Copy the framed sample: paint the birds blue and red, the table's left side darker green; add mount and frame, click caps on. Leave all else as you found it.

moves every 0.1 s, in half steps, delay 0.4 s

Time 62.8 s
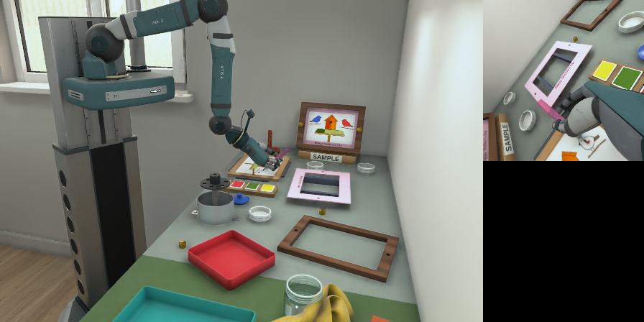C520 R531610567572536559531560426010t515534625i524558625m506559625e477489558

R502500504
R497500505
R491500504500500500500
R487500502
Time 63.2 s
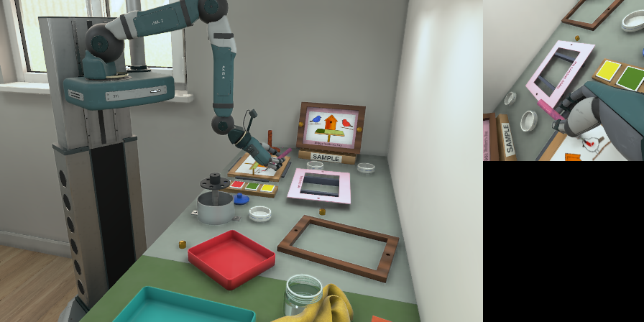C520 R533610567572536559531560426010t515534625i524558625m506559625e477489558

R486500501
R488500500
R491500495
R492500490
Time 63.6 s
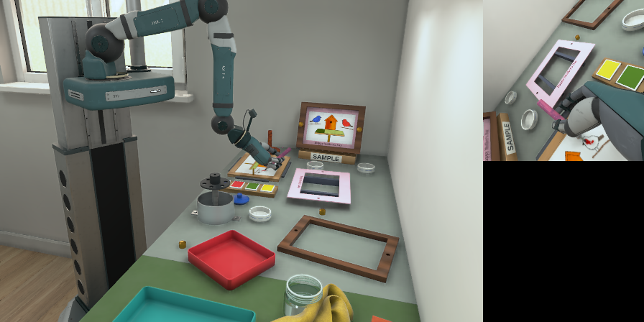C520 R532610567572536560531560426010t515534625i524558625m506559625e477489558

R491500488500502500500
R494500487
R498500487501502498500
R500500488501502498500
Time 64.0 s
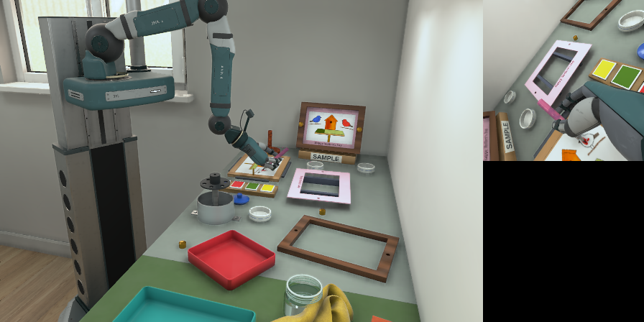C520 R530610567572536560531560426010t515534625i524558625m506559625e477488558

R503500495
R505500499
R509500505
R509500508500498500500
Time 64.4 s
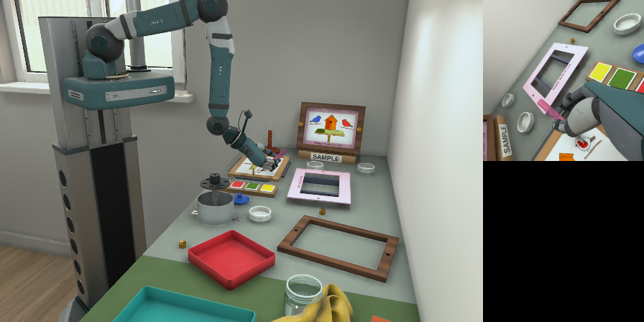C520 R529610564573535558530560426010t515534625i524558625m506559625e477489557

R510498511
R513498510500498500500
R512500507
R511500504
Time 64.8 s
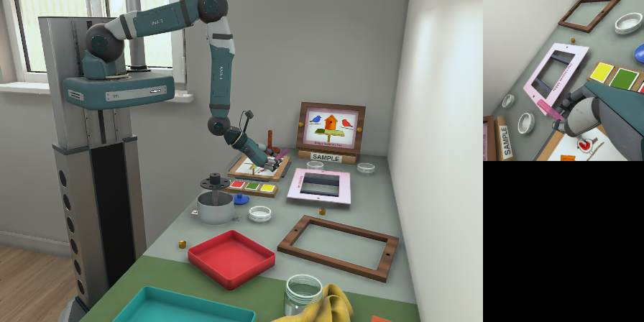C520 R530610565573535558530560426010t515534625i524558625m506559625e478489557

R504500505500498500500
R501498505
hold
hold
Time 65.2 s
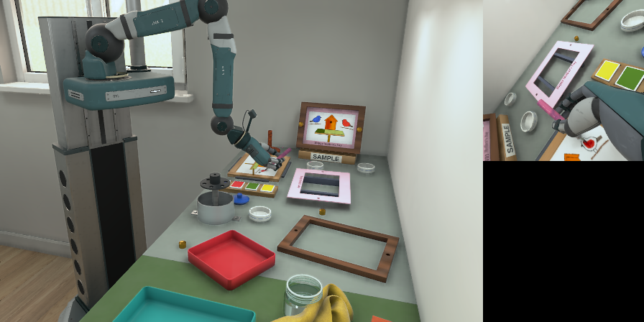C520 R533610566572535559531560426010t515534625i524558625m506559625e478489558

hold
hold
R492500505500498500500
R488500509
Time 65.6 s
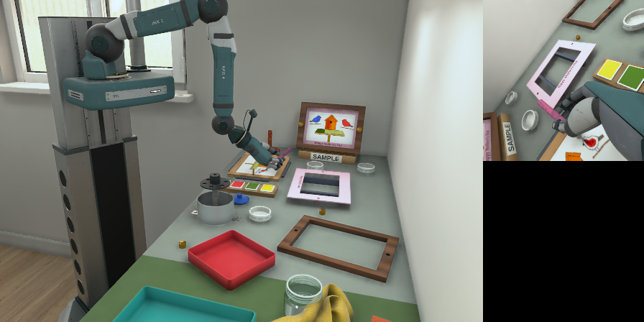C520 R533610567572535560532560426010t515534625i524558625m506559625e477489558

R484500507
R486500501
R487500495
R489500491
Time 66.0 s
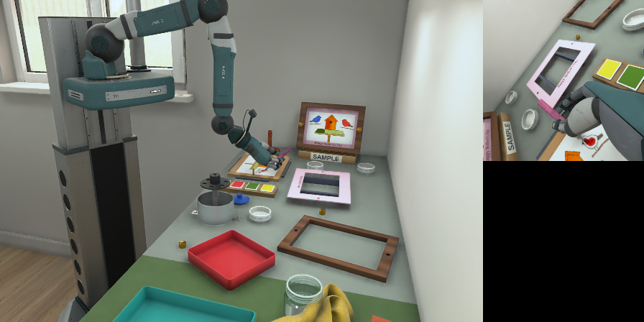C520 R532610568572535560532560427010t515534625i524558625m506559625e477489558

R492500490500502500500
R494500490500502500500
R495500488500502500500
R495500488500502500500
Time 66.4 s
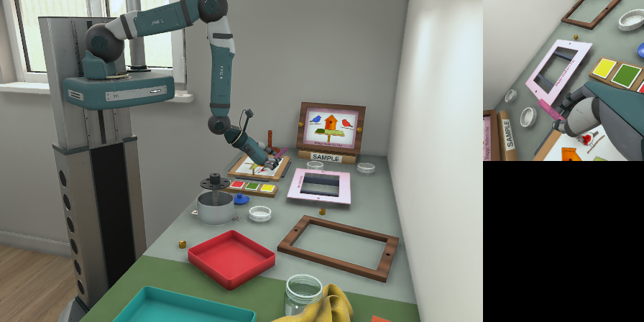C520 R530610568572535560532560427010t515534625i524558625m506559625e477489559

R496500486500502500500
R499500486500504500500
R501500487
R502500489
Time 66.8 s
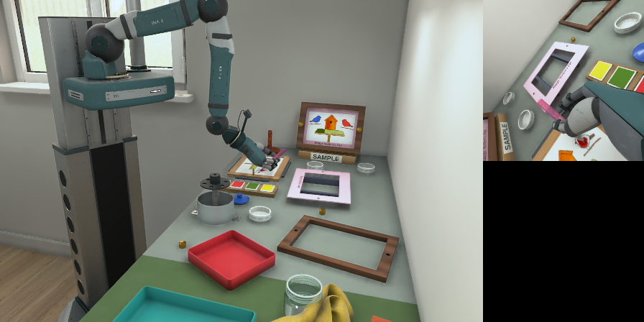C520 R528610566572536559531560426010t515534625i524558625m506559625e477489557

R502500492
R505500496
R507500500
R510500503
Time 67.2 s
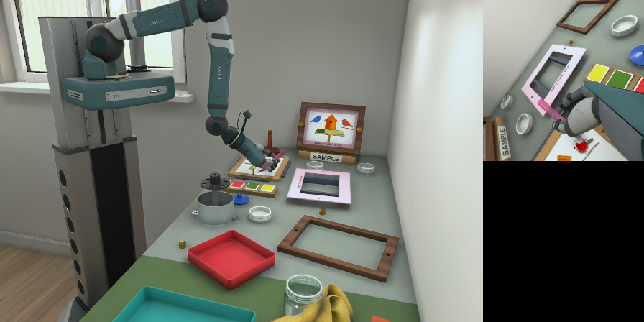C520 R528610563574536558529560425010t515534625i524558625m506559625e477489556

R510500506
R510500506
R508500507500498500500
R507500509
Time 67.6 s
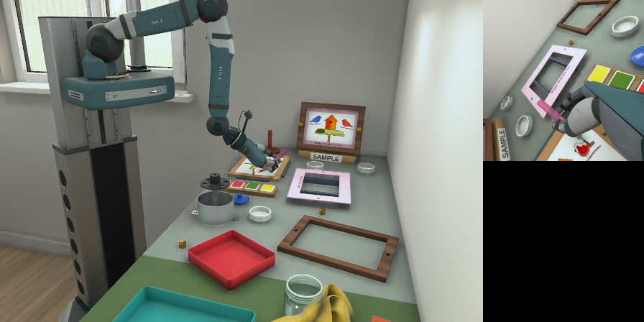C520 R530610563574536557529560425010t515534625i524558625m506559625e477489555

R509498508500498500500
R512498507
R511500504
R508500502
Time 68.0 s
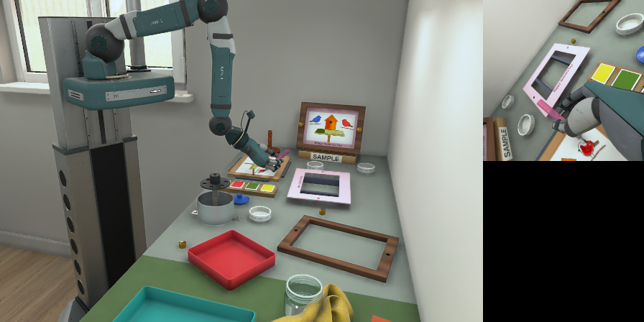C520 R531610564573536558530560426010t515534625i524558625m506559625e478489556

R507500504
R506498506500498500500
R504500509
R501500510500498500500
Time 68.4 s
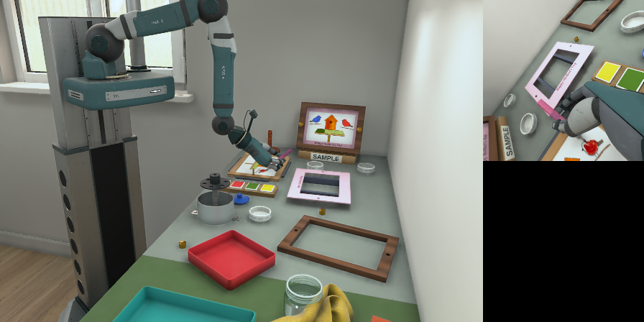C520 R534610565573536559530560426010t515534625i524558625m506559625e478489557

R497500510500498500500
R491500507
R488500505
R488500505500498500500
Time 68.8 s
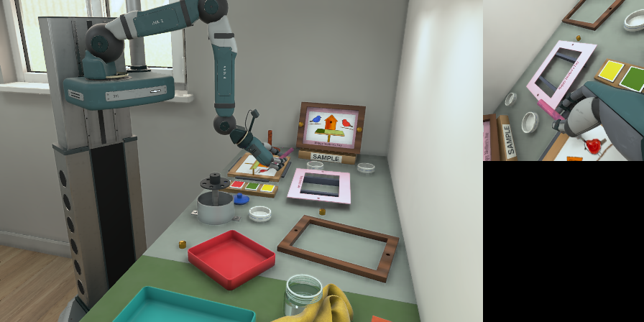C520 R535610567572536559531560426010t515534625i524558625m506559625e477489558

R489500503
R489500503t499505498m501499500
hold
hold
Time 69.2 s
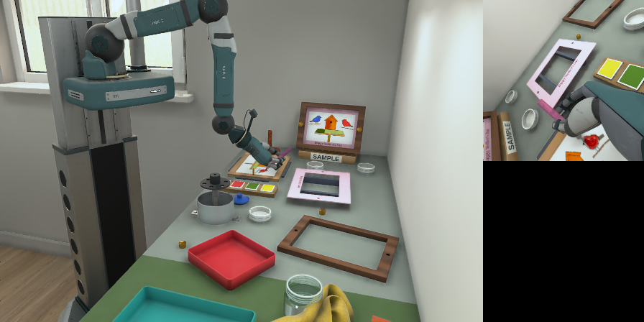C520 R533610568571536560532560427010t515534625i524558625m506559625e477489559

hold
R503500488500502500500
R508500479500504500500
R509500480
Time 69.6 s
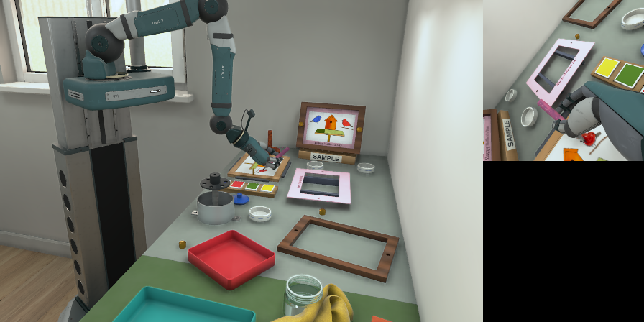C520 R531610569571536561532560427010t515534624i524558625m507559625e477489559

R509500489500502500500
R509500496
R510498499
R509500501
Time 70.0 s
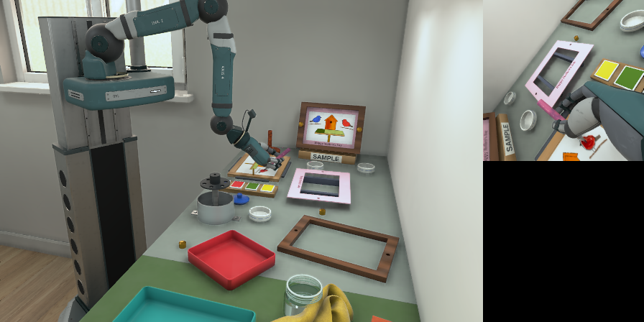C520 R532610566572536559531560426010t515534624i524558625m507559625e477489558

R509500505
R504500509501498498500
R503498511
R497500510500498500500
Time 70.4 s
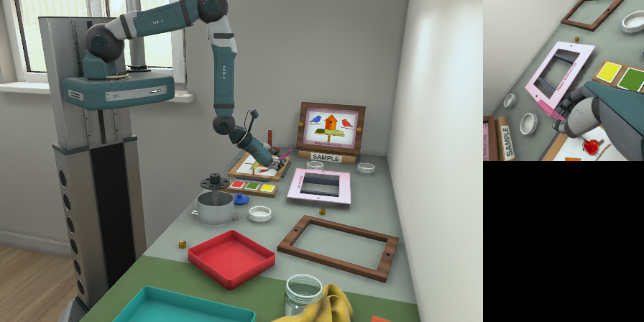C520 R534610565572536559530560426010t515534624i524558625m507559625e477489557

R495500509500498500500
R490500508500498500500
R490500506
R486500504500498500500
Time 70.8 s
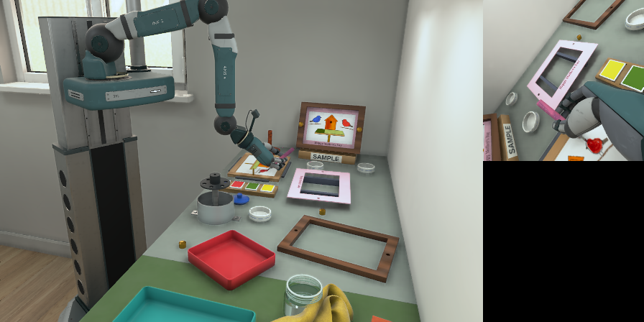C520 R535610567572535560531560426010t515534624i524558625m507559625e478489558

R487500502
R490500501t501506498
R495500497
R500500496500500500500
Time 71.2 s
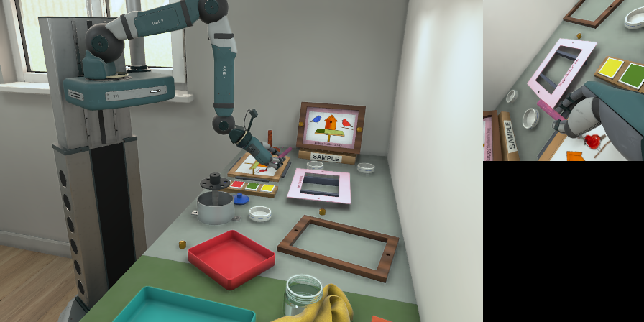C520 R533610569571535560532560427010t515534624i524558625m507559625e477489559

R504500493
R507498492500502500500
R508500491
R509500489500502500500
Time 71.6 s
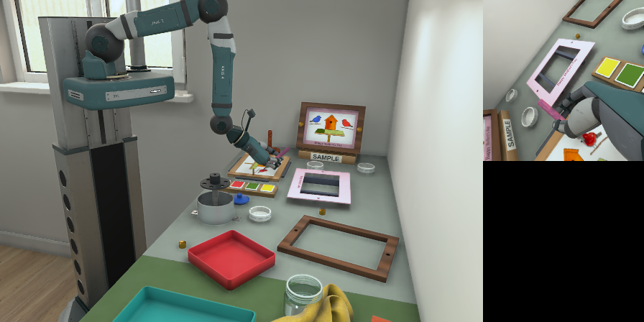C520 R532610569571536560532560427010t515534624i524558625m507559625e477489559

R508500491
hold
R503500499
R498500503
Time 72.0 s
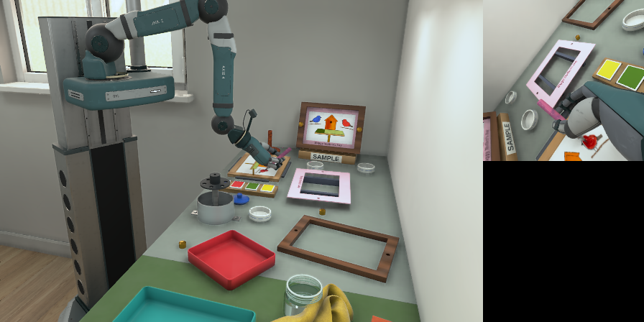C520 R533610567572536560532560426010t515534624i524558625m507559625e477489558

R493500508t500505499m499498499
R490500508500498500500
R490500508
hold
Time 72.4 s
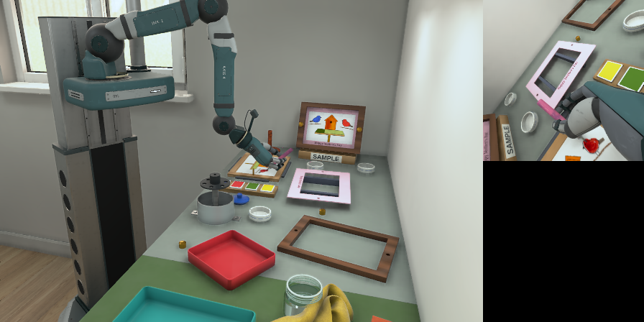C520 R534610566572536559531560426010t515534624i524558625m507559625e477489558

R496498502
hold
hold
R501484498
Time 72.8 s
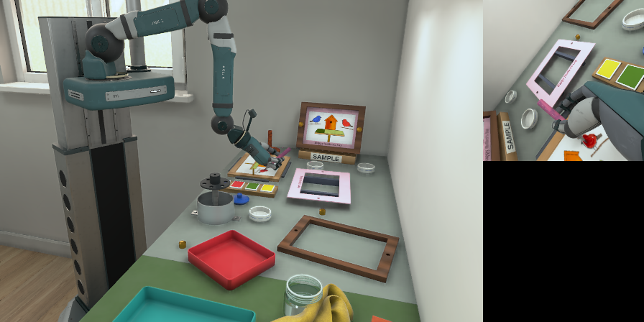C520 R532610568571536560532560427010t515534624i524558625m506559625e477489559

R501470491499502497500
R496468463499506497500
R492476435499512495500
R493482410499518495500
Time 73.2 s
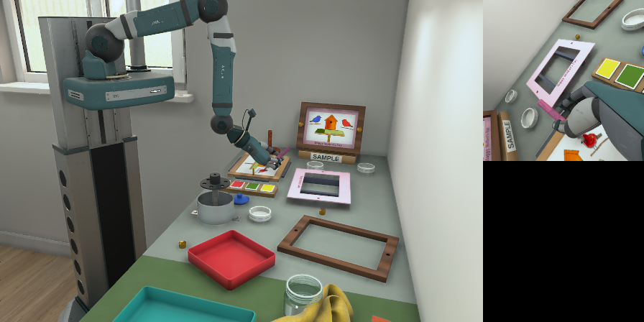C520 R532610568571536560532560427010t515534624i524558625m506559625e477488559

R492486395498522492500
R492486388498522492500
R490488387496522491500
R490488387495522492500
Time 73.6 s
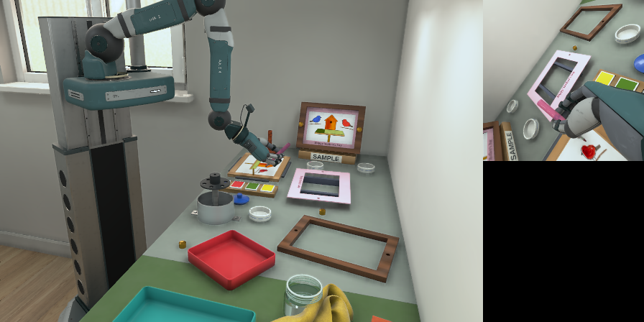C520 R531604559576534555529558424010t515534624i524558625m506559625e476484555

R488488386495522492500
R488486386495524492500
R488486386495522492500
R490486387495522492500
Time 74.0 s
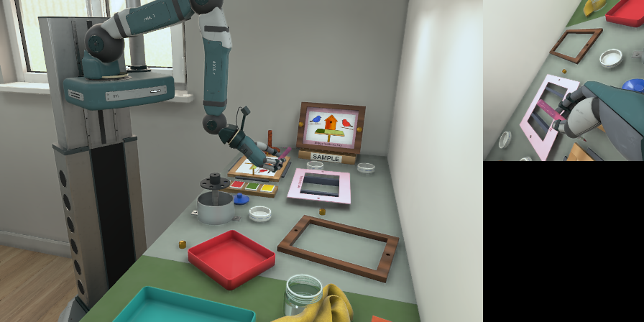C520 R530601537585531542520555419010t515534624i524558625m506559625e475483542

R491486385495522492500
R491486385494522494500
R490486387494520494500
R491488390492518493500
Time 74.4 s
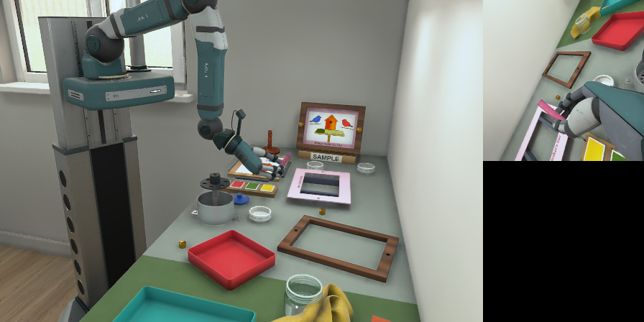C520 R528598513592528527510552415010t515534624i524558625m506559625e471484529

R491488390492518493500
R492488388494518494500
R491486390494518494500
R491486390493516496500
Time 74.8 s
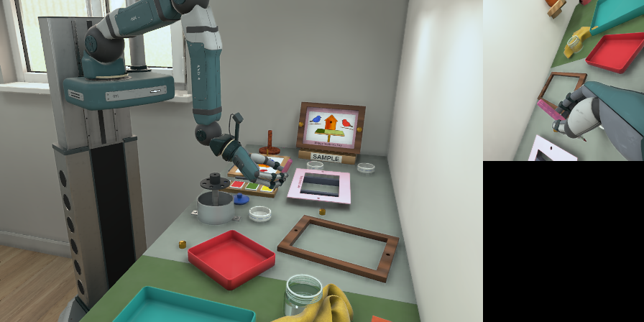C520 R527596490596524513500548412010t515534624i524558625m506559625e467484517

R491486390491516495500
R492488391491514495500
R492488391491514495500
R494488392493514496500
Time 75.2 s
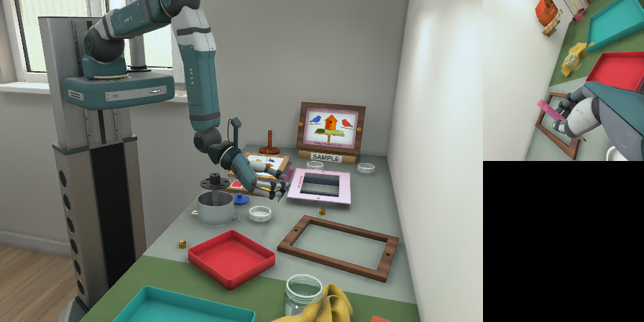C520 R526593468598520500491544411010t515534624i524558625m506559625e462486508

R494486392493514496500
R494488392492512498500
R494486392490512497500
R493488394490512497500
